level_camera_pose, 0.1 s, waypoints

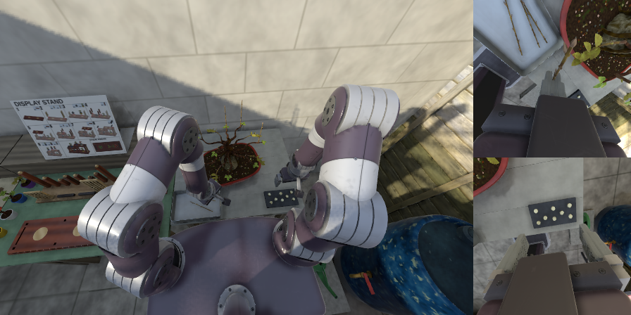R 225 684 329, 3 99 13, 99 -5 13, 94. L -97 733 292, 12 95 29, 62 -30 72, 2. Base. Camera 893, 0 83 55, 100 0 0
R556671332503599513599495513094 L476683323512595529562470572002 B500500500

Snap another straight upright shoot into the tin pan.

R556671332503599512599495514094 L465697317505598519553482583000
